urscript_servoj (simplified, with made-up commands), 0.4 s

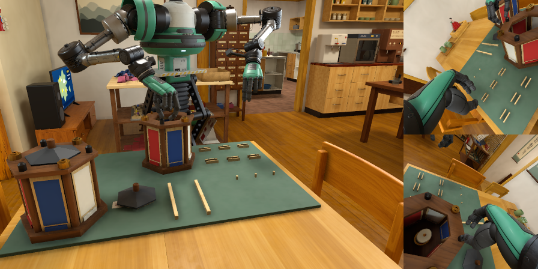R joints -12 59 5 118 69 -60 -16, 402 -303 229, 0 0 -100, 81 58 0, 21, tips 15 29 124, 24 65 125, 6 65 125, -10 40 66, -21 39 59. L joints 98 47 -117 115 63 -35 34, 433 55 249, 1 0 -100, -66 75 0, 20, tips 15 -29 125, 24 -64 126, 6 -64 125, -10 -40 66, -22 -39 60. Torso joints 372. Base. Camera 1155 -735 468, -75 57 -34, 61 79 0
right: servoj([-0.2091, 1.0319, 0.0902, 2.0623, 1.2002, -1.0456, -0.2842])
right: rq_move(200)
right: set_thumb([0.015, 0.029, 0.124])
right: set_index([0.024, 0.065, 0.125])
right: set_middle([0.006, 0.065, 0.125])
right: set_ring([-0.010, 0.040, 0.066])
right: set_little([-0.021, 0.039, 0.059])
left: servoj([1.7058, 0.8130, -2.0362, 2.0117, 1.0938, -0.6085, 0.6004])
left: rq_move(201)
left: set_thumb([0.015, -0.029, 0.125])
left: set_index([0.024, -0.064, 0.126])
left: set_middle([0.006, -0.064, 0.125])
left: set_ring([-0.010, -0.040, 0.066])
left: set_little([-0.022, -0.039, 0.060])
set_torso([0.372])
set_base([0.000, 0.000, 0.0000])

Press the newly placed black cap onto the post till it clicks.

right: servoj([-0.2115, 1.0158, 0.0670, 2.0399, 1.1810, -1.0226, -0.2945])
right: rq_move(198)
right: set_thumb([0.015, 0.028, 0.125])
right: set_middle([0.007, 0.065, 0.125])
right: set_ring([-0.010, 0.041, 0.066])
left: servoj([1.7054, 0.8065, -2.0358, 2.0038, 1.1006, -0.6079, 0.5964])
left: rq_move(200)
left: set_thumb([0.016, -0.029, 0.125])
left: set_middle([0.006, -0.065, 0.125])
left: set_ring([-0.010, -0.041, 0.066])
left: set_little([-0.021, -0.039, 0.060])
set_base([0.000, 0.000, 0.0004])
